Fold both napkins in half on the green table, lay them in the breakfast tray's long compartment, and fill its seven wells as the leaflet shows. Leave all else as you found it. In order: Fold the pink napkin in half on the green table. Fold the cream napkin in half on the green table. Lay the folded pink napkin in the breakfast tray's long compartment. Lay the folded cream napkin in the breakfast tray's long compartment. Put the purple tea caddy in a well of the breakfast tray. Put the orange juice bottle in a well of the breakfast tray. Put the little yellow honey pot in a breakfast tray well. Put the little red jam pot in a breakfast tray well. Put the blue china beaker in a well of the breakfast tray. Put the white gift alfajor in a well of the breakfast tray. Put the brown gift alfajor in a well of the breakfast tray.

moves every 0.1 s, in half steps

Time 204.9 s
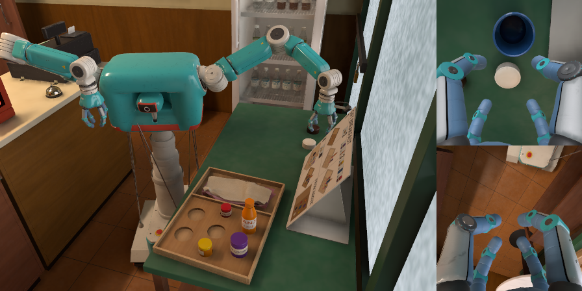C533 R380654528500600500584500446032t500478623i523500623m500523623r477500623e311588550 L604681555499600500532500405075t500544623i544500623m500456623r456500623e559605610

L563500465500484500500
L541498471499490499500
L524498481
L509496492501498499500
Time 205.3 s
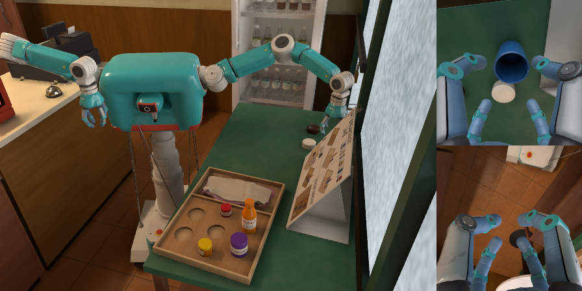C533 R380654528500600500584500446032t500478623i523500623m500523623r477500623e311588550 L612682549500600500538500407075t500544623i544500623m500456623r456500623e563611601

hold
L500498500
hold
hold
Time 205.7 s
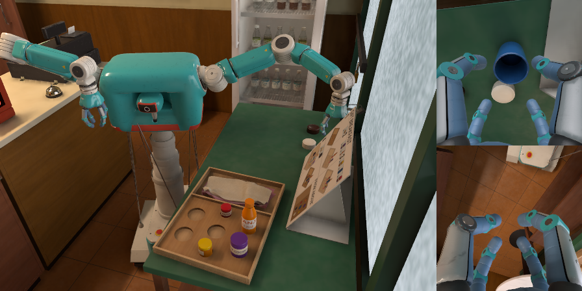C533 R380654528500600500584500446032t500478623i523500623m500523623r477500623e311588550 L612682549500600501538501408075t500544623i544500623m500456623r456500623e564612600

hold
L500498500
hold
hold
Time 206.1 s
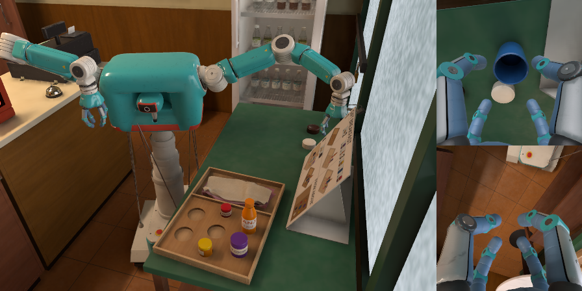C533 R380654528500600500584500446032t500478623i523500623m500523623r477500623e311588550 L612682549500600501538501408075t500544623i544500623m500456623r456500623e564612600

L500500500
L503508500
L504518499497500500500
L503530497
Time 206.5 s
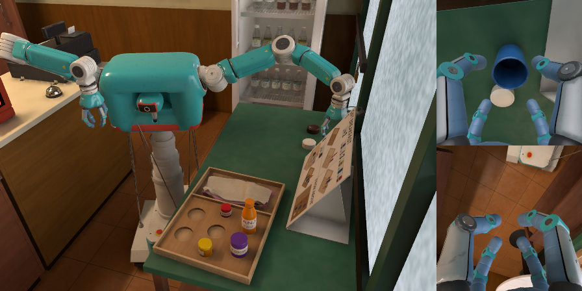C533 R380654528500600500584500446032t500478623i523500623m500523623r477500623e311588550 L612684548500600500538500407075t500544623i544500623m500456623r456500623e564612600

L501540499
L501544499
L503540500
L501530501
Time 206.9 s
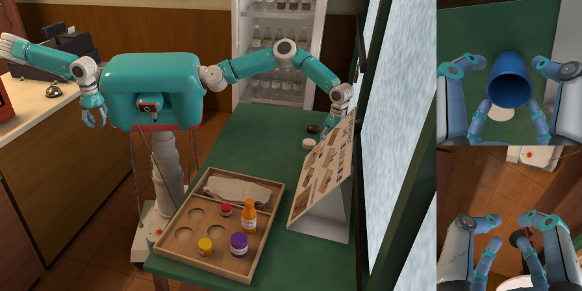C533 R380654528500600500584500446032t500478623i523500623m500523623r477500623e311588550 L613694548500600500538500408075t500544623i544500623m500456623r456500623e565615597

L499522501
L499510501
L501502501
hold
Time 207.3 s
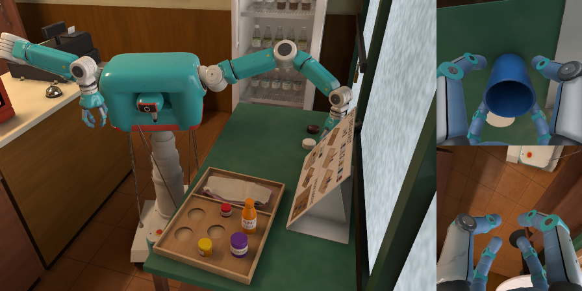C533 R380654528500600500584500446032t500478623i523500623m500523623r477500623e311588550 L613696548500600500538500408075t500544623i544500623m500456623r456500623e565616596

Lt500495500i495500500m500505500r505500500
hold
Lt500495500i495500500m500505500r505500500
Lt500495500i495500500m500505500r505500500
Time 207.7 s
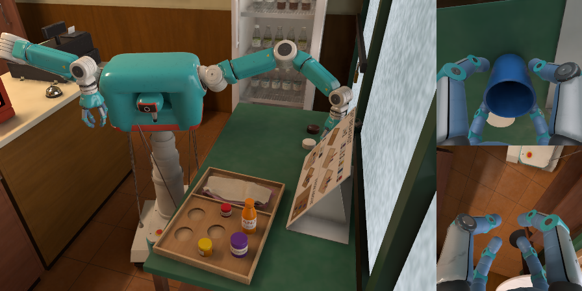C533 R380654528500600500584500446032t500478623i523500623m500523623r477500623e311588550 L613696548500600500538500408065t500539623i540500623m500460624r461500623e565616596

Lt500495500i495500500m500505500r505500500
Lt500495500i495500500m500506500r505500500
Lt500495500i495500500m500506500r506500500
Lt500495500i495500500m500506500r506500500
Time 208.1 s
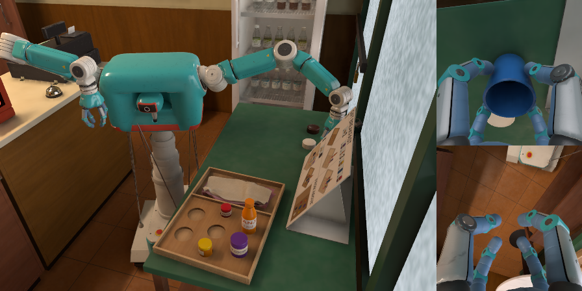C533 R380654528500600500584500446032t500478623i523500623m500523623r477500623e311588550 L613696548500600500538500408052t500533623i534500623m500467624r466500624e565616596

Lt500495500i495500500m500506499r500500499
Lt500499500i499500500m500502499r502500499
Lt500494498i490500497m500511497r512500497
Lt500488496i482500494m500520493r521500494
